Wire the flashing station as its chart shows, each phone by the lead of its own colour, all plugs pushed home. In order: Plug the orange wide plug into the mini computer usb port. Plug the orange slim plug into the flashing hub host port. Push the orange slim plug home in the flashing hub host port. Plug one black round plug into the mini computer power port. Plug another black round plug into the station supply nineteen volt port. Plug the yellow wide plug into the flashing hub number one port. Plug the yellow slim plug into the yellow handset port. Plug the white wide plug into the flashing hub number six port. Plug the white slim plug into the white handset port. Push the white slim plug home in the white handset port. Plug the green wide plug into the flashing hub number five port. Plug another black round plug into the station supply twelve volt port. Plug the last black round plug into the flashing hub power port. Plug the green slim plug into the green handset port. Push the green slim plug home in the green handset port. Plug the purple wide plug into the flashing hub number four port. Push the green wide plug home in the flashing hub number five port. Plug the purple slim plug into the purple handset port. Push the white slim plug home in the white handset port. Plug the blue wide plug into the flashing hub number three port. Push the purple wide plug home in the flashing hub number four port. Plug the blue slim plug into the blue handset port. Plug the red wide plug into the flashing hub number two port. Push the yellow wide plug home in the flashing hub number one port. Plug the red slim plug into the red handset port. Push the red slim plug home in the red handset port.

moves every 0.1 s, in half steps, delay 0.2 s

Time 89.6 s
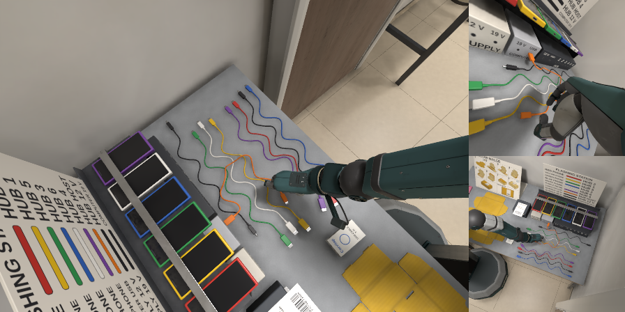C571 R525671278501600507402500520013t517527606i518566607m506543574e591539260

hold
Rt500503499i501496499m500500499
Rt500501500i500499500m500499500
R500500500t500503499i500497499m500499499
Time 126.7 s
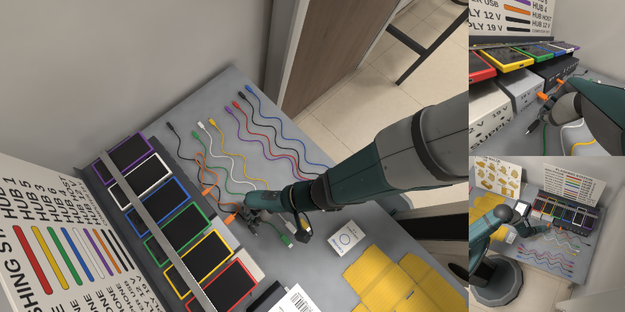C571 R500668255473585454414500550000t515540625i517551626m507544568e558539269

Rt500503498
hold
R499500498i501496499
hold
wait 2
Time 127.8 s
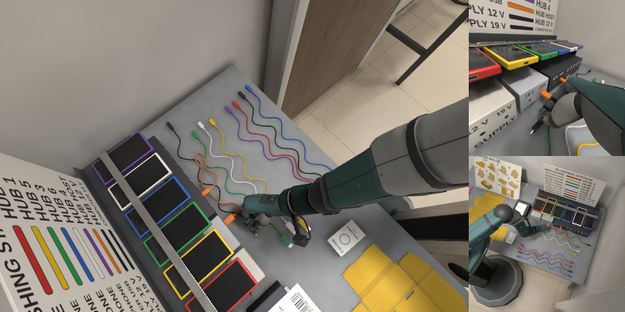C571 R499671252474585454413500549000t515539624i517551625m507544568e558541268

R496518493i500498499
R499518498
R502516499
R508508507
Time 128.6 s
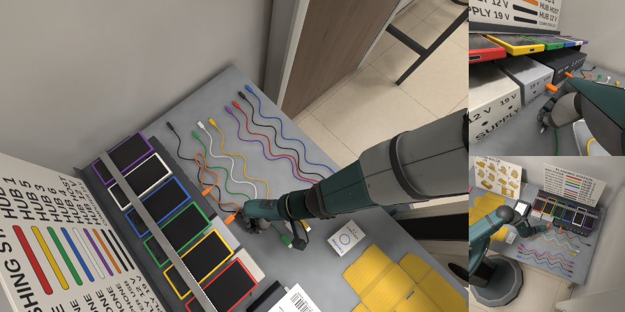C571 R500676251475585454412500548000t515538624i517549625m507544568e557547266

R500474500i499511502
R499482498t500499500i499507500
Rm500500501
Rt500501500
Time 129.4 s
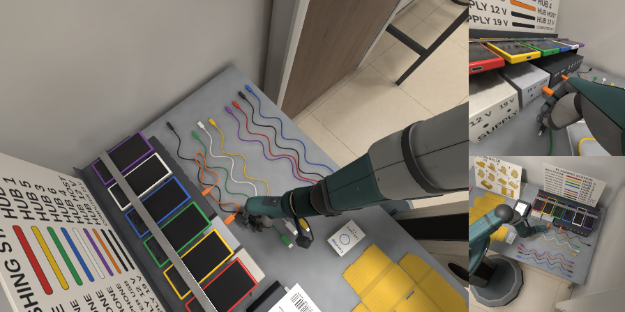C571 R501672252474585454413500548000t515536624i516558625m506544574e557543267

R504466500533468507500i499503500
R503484496542462509500
R502496495544458510500
R502498495544458510500
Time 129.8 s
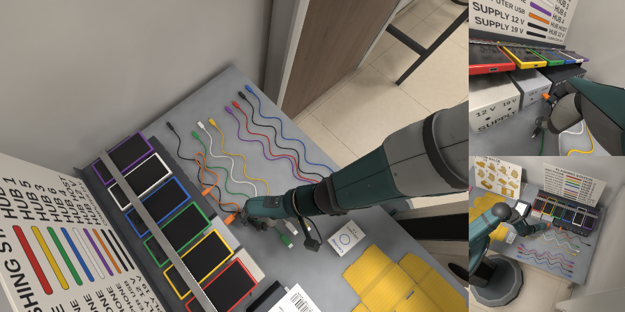C571 R502667253477590463407491536010t515529624i516564625m506544574e559537267

R503498494543460508500
R503498494544460510500
R503498494544460510500
R504498495544460510500
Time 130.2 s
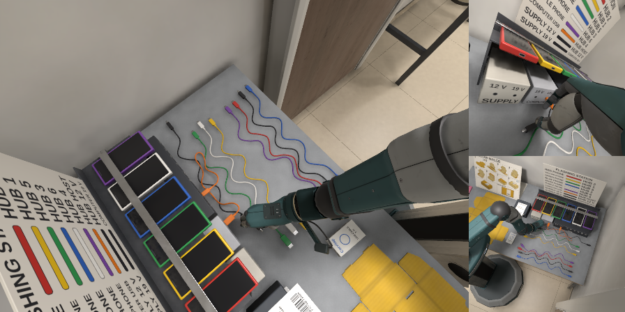C571 R502666253478597489402478499010t515529624i515565625m506544574e560536266

R506500494544460510500
R506502494545460512500
R506502494545460512500
R507502496545460512500
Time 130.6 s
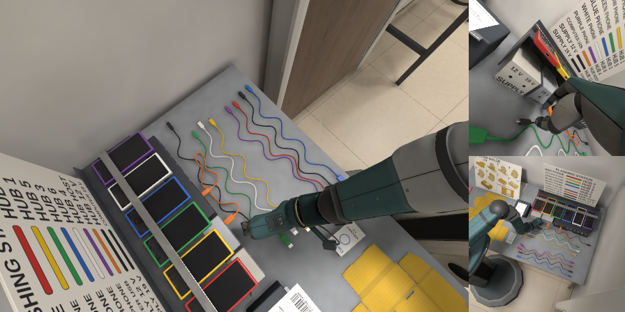C571 R503666253471595512410477463010t515529624i515565625m506544574e560535263

R507502496545460512500
R508502498544462514500
R508502498544462514500
R506504499543464513500
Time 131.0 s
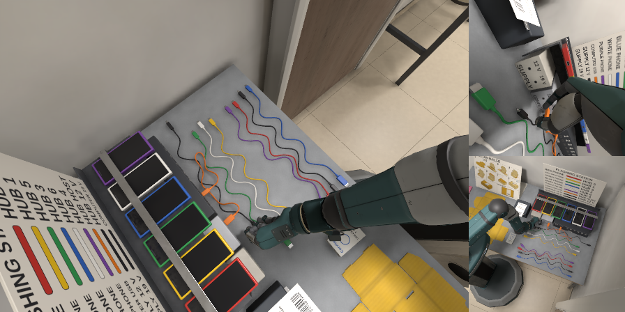C571 R504666253457585531426487434010t515529624i515565625m506544574e560536261

R504504498529476507500
hold
hold
R501498502
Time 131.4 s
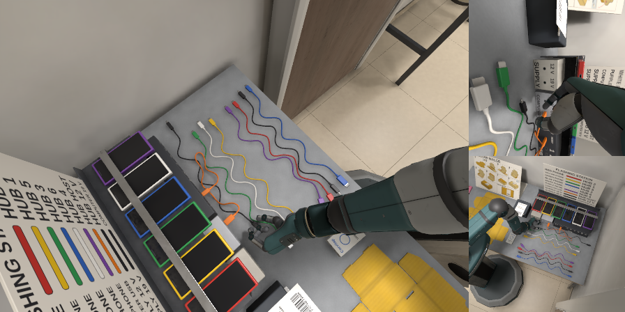C571 R504666253444572541442500419010t515529624i515565625m506544574e560538259

hold
hold
hold
R503518501
R504534500
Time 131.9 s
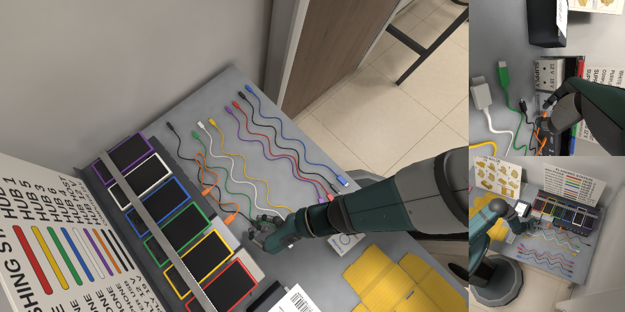C571 R504666253444572541442500419010t515529624i515565625m506544574e560538259

R504538498
R504530498
R504522498
R502518499
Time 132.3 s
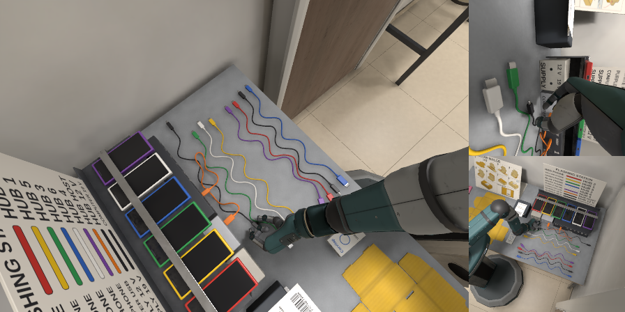C571 R505671253444572540442500419010t515529624i515565625m506544574e559543259

R502518499
R500516500
R500510500
hold
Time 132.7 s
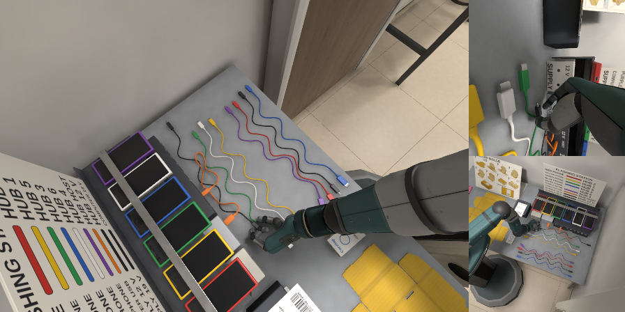C571 R505676253444572540442500419010t515529624i515565625m506544574e558547258

hold
Rt500504501i500495500
hold
Rt501504500
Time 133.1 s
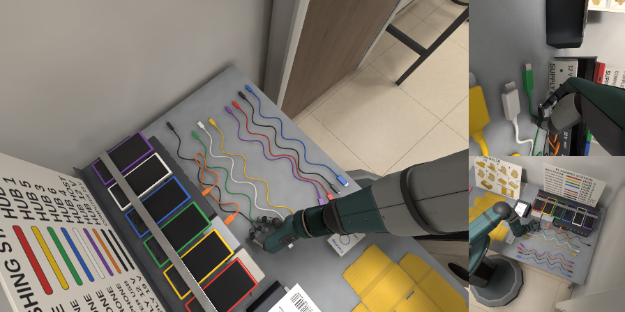C571 R505677253444572540442500419010t514529624i515565625m506544574e558548258

Rt501506500i501494500
Rt501507499i501495500
Ri501494500
Rt500507499i501493499
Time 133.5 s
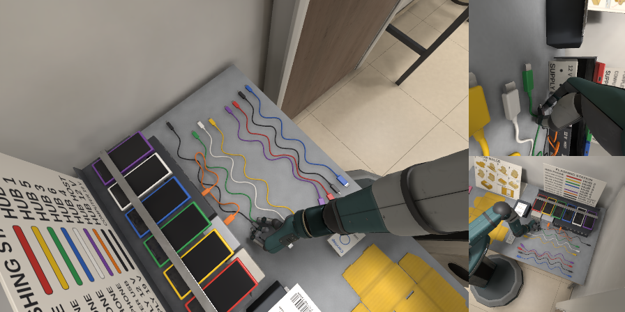C571 R505677253444572540442500419004t515532625i516559626m506544574e558548258

Rt500504499i500496499
Rt501509498i501491497m500500498
Rm500500497
hold
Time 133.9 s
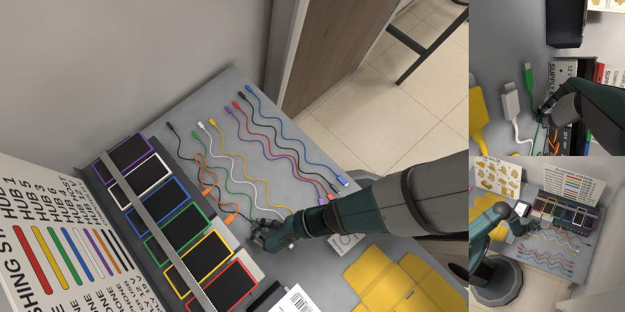C571 R505677252444572540442500419001t515535625i516557626m506544574e558548258

Rm500500497
Rm500500497
hold
Rm500500497
R498500501497502499500
R497498504489512488500t501507498i501493498m500500497
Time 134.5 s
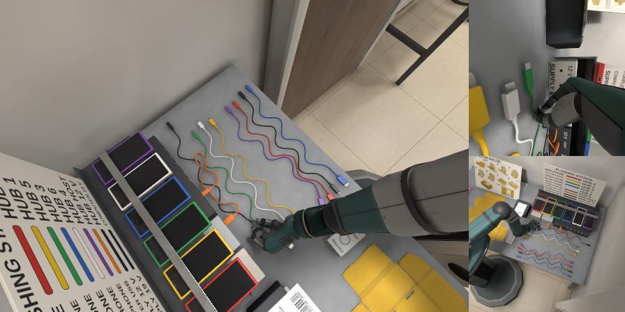C571 R505677253444572540442500419000t515535625i516557626m506544569e558548258

R494494506477524474500m500500499
R492494507471532468500t501506498i501494498
R492494507469536469500m500500501
R492494507469538473500m500500502
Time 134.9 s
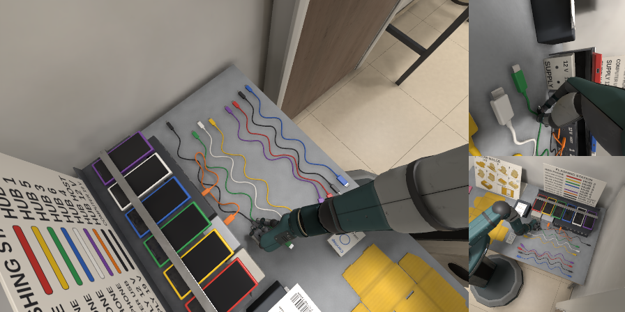C571 R505676253457582538433499426000t514536625i516557626m506544567e558545259

R491496509470540475500
R491496509468542479500
R491496509468544483500t501505499i501494499
R491498509469546485500m500500501
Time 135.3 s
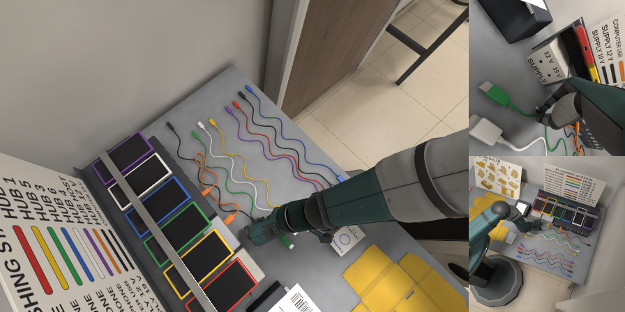C571 R504676254483595527415499447000t514535625i516557626m506544569e559541262

R492500511468546488500
R493500513468546492500
R493500513469546497500
R493500513469546497500
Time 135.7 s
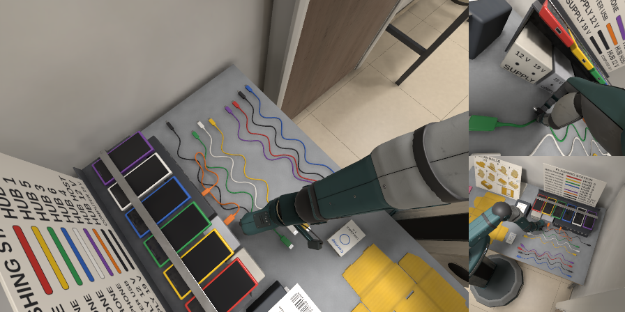C571 R503676255497599510404499473000t514535625i516557627m506544569e559539265

R496502514468546499500
R497502515467546502500
R498502517467544507500
R498504517466544509500
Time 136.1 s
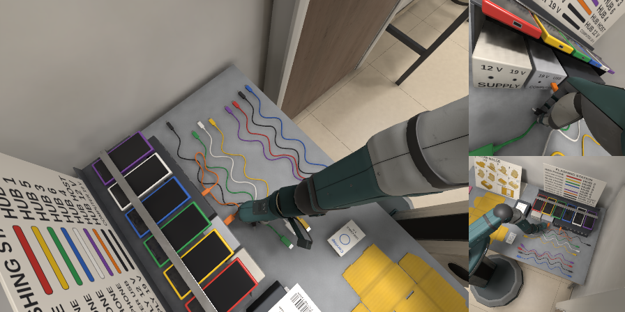C571 R502676257498599485401499510001t514534625i516556626m506544570e558540268

R498504517466542512500
R499506519465542515500
R503506519464540518500
R503506519464536522500
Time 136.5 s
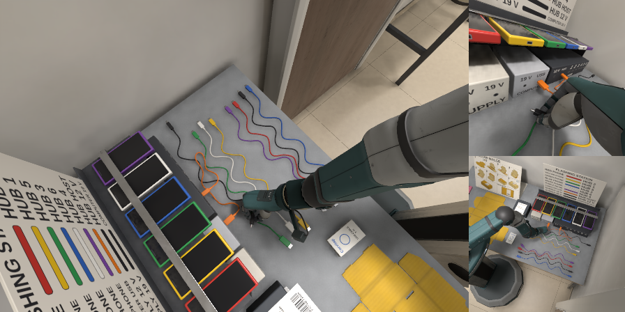C571 R501676259484592464408499540002t514533625i516555626m506544570e557543270

R506508519464534526500
R506510519464532529500
R509510520463528532500
R508512518464526534500
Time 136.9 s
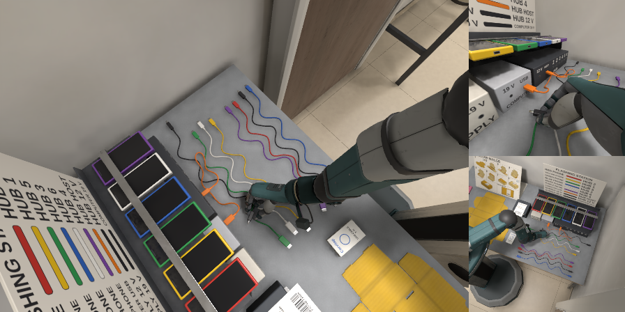C571 R502676262459576450422500562001t515534625i516556626m506544570e556550273

R508512518465522535500
R507512512478514526500
R504510507490506515500
R502506504
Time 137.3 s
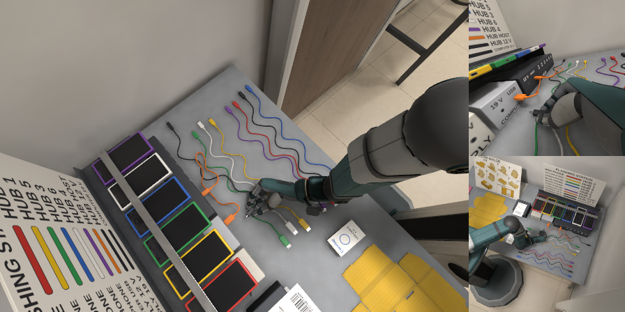C571 R502677265436550442434501575001t516534625i516556626m506544570e555563275

hold
hold
hold
Rt499509498i501494498
Rt499514496i501489496
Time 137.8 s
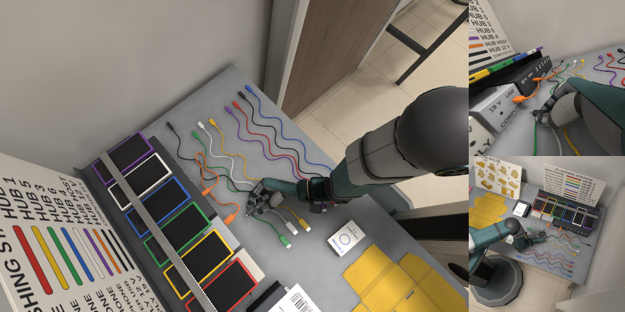C571 R502678265433546442434500576001t517533625i516556626m506544570e555568275

Rt499518494i502485494m500500497
Rt500519494i503484494
Rm500500497
Rm500500497
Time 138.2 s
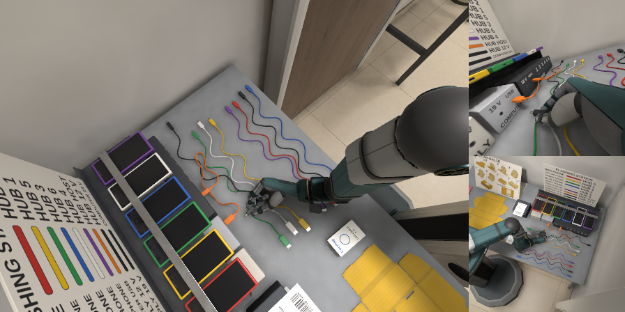C571 R502678265433546442435500576000t517534625i516555626m506544569e555568275

R500500500
R501484502
R501464502m501500497
R500450504502500499500t500515495i500486495
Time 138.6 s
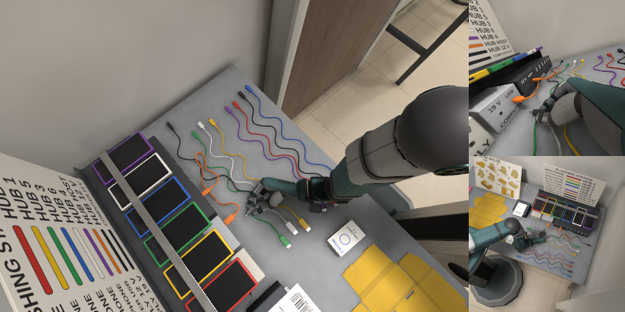C571 R502678265433546442435500576000t517535625i519555626m506545565e555568275

R500446509503500496500t501511497i499490497m500501498
R503434521506502494500t501509497i499491497
R505420534509504491500m500500501
R507418551513504486500t501510497i501489496
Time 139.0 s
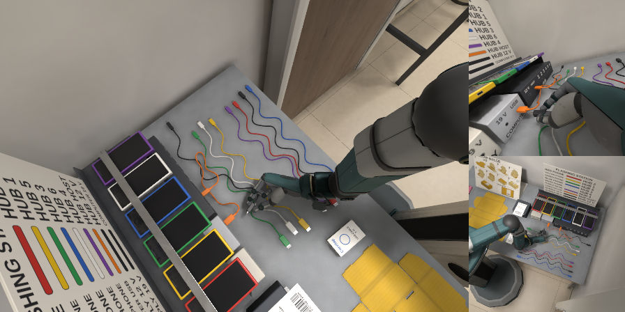C571 R502668267434549443435500576000t515536625i517556627m506545563e555559276

R509428561515506482500t502512497i502488496
R510452577518506479500t501514496i502487495
R510472588521506475500t501515496i502486495m500500499
R510472593520506473500t501513496i502487496
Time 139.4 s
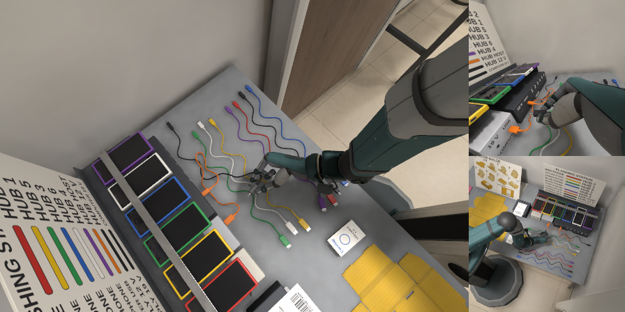C571 R504653278437560450438499578000t514535625i516556626m507545564e558538282

R510464586516504475500t502515495i503486495
R508472555510502485500t502516495i503484494
R505488525t502517494i503482493
Rt502515495i502485494
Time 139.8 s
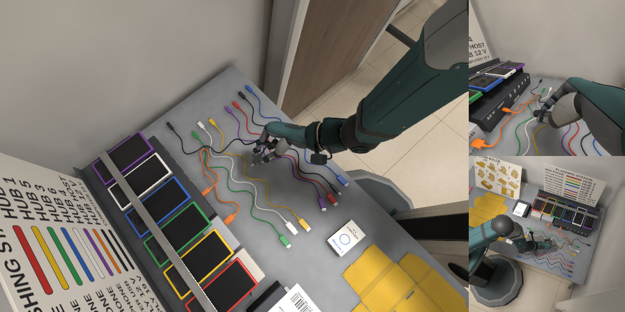C571 R507647296447575461440500580000t514536625i517556627m507545563e565524291

Rt501510497i501489496
R501500502500500500500t501509498i500491497m500500501
hold
Rt501510497
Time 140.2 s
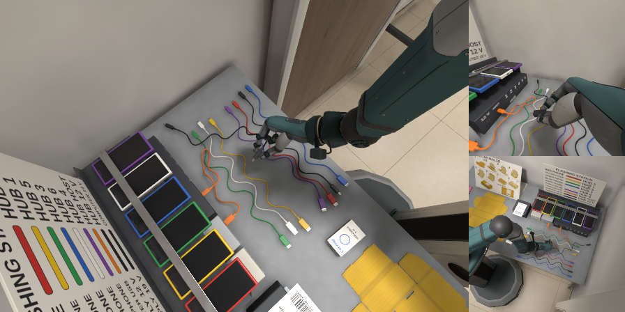C571 R507647297448576462440500580000t514536625i517556626m507545563e567522293

Rm500500501 B496500500
R500500500 B485500501
B470500501
B456500502
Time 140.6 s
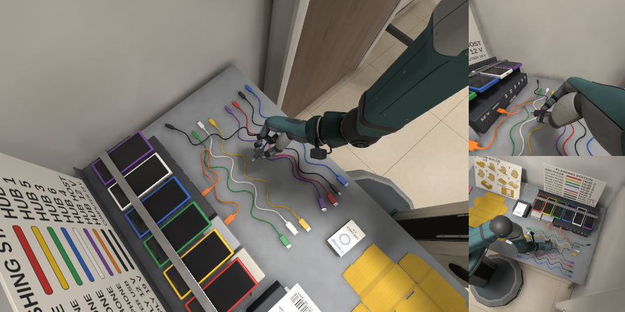C571 R507647297448576462440500580000t514536625i516557626m507545564e567522292

B446500502
B439500503
B437500503
B438500503
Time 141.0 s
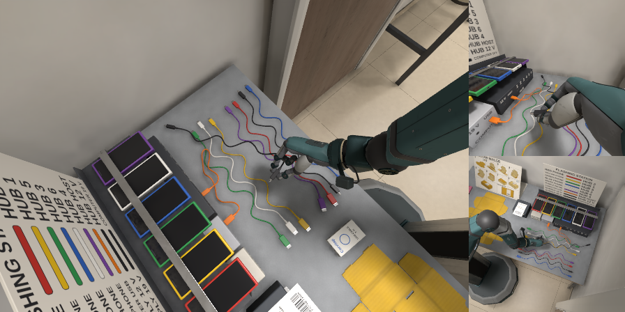C571 R519647281448576461440500580000t514536625i516557627m507545564e577522279

B444500503
B454500503
B467500502
B482500501
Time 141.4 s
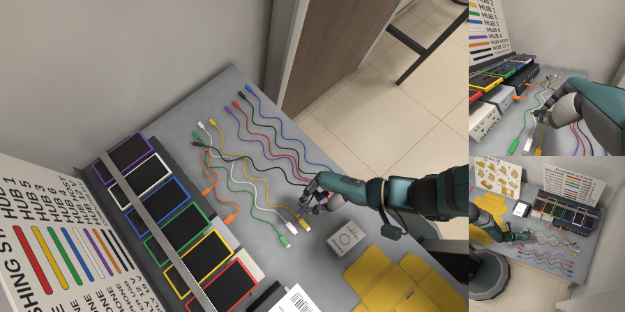C571 R534646261448576461439500580000t514536625i516557626m507545564e592522260

hold
hold
hold
hold
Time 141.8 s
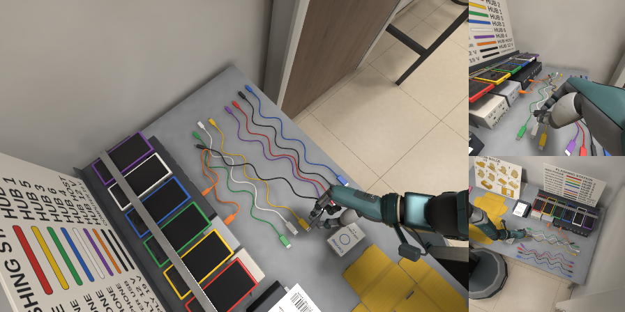C571 R538647255449576461439500579000t514536625i516557627m507545564e598522252

hold
hold
Rt500509498i502489497
hold
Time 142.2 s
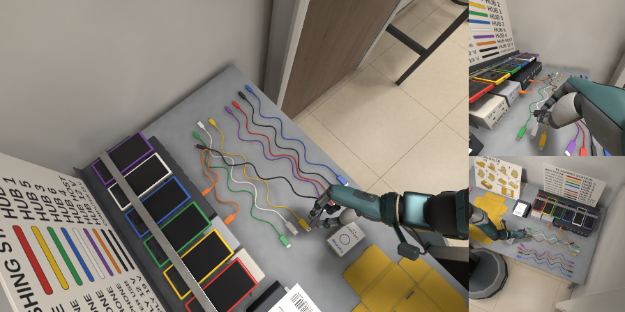C571 R538647255449576461439500579000t514536625i516557627m507545564e598522252

hold
hold
hold
R517460506497504504500
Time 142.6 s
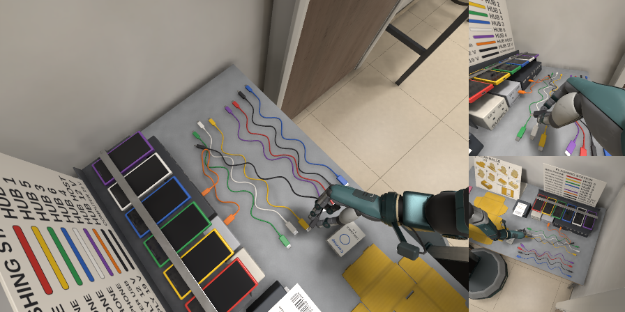C571 R538647256449576461439500579000t512535625i516556627m507545564e598522252

R534418511495508507500
R540394515493510508500
R535394513495510507500t502511496i501489496
R519398510496508505500t503513496i502488496m500500499
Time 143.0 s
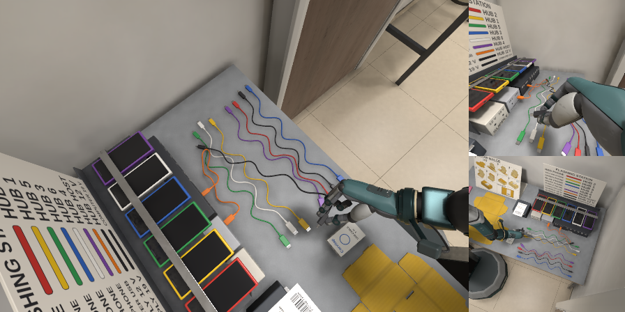C571 R541639257446575461442500581000t512535625i516556627m507545564e602515252

R507398508497504504500t503514495i502486495
R498400508498502501500t503516495i503485494
R490398508t502511497i501489496m500500499
R486400508500502500500t502510497i501491497
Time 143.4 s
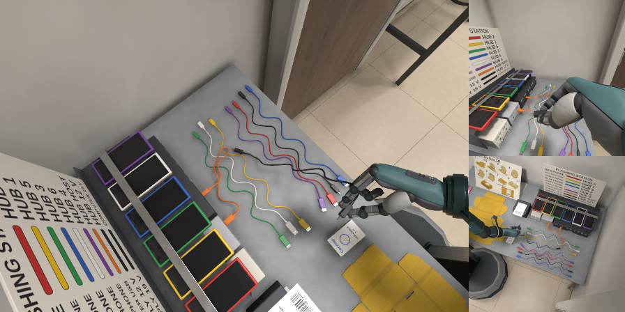C571 R545615259440571462446500584000t513535625i516556626m507545564e616497250

R484400509m500500501
R484402509
R483404511
R478418519500502500500
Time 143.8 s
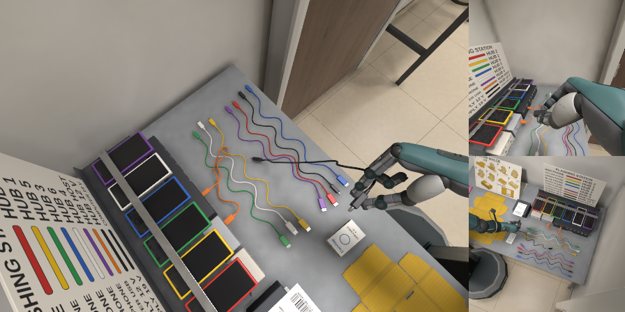C571 R543594261440571463447500585000t513535625i516556626m507545563e634485246

R472432527500504500500
R466450537500506500500
R462466544500506500500
R462494548500508500500
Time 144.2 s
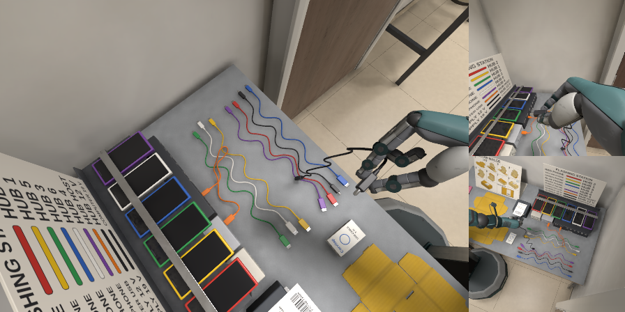C571 R538578265439571464449500586000t513535625i516556626m507545564e645480244

R461520549500508500500
R461536549501506502500i502489496
R464542547501506502500i502490497
R468544545501506502500t501511497i502489496
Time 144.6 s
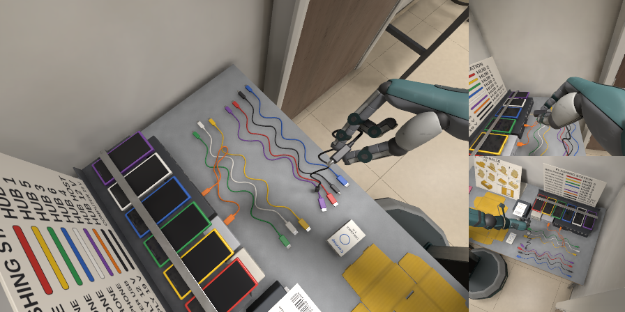C571 R530578275438571467453500588000t513535625i516556626m507545564e640482247

R468544545500506500500t502513496i502488496m500500499
R467546543500506500500t502511497i502489496
R466548542t502513496i502488496
R467550539501504502500t502514496i502487496
